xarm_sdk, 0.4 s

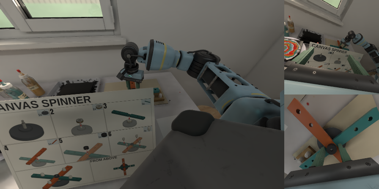R 541 -311 80, -1 0 -100, 87 49 -1, 42. L 432 126 351, 57 -72 -39, -70 -68 21, 110. Base. Head -43 43. Camera 200 -57 431, 53 -51 -68, -69 -73 0
right.set_servo_cartesian([540.7, -311.0, 80.2, -179.7, -0.4, 119.3])
right.set_gripper_position(327)
left.set_servo_cartesian([432.0, 125.6, 350.8, 152.3, -63.5, -20.9])
left.set_gripper_position(850)
base.move(0.0, 0.0, 0.0)
head.move(-43.5, 42.6)

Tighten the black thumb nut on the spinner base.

right.set_servo_cartesian([540.7, -311.0, 80.8, -180.2, -0.4, 170.8])
left.set_servo_cartesian([431.9, 125.6, 350.9, 152.3, -63.5, -20.9])
base.move(-0.1, 0.0, 0.0)
